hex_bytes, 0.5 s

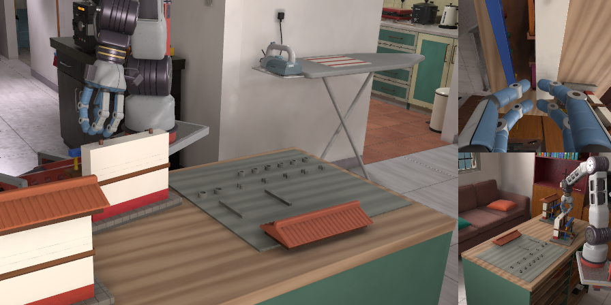R -274 382 1189, -18 96 -20, 70 -2 -72, 11, tips 19 -14 147, 18 13 147, -18 10 146, -18 -10 146. Base. Camera 603, 2 34 94, 100 -5 0

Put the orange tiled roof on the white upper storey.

9539AD70181F84E842C708007C58008008387FF80084780B8007B980B800800800
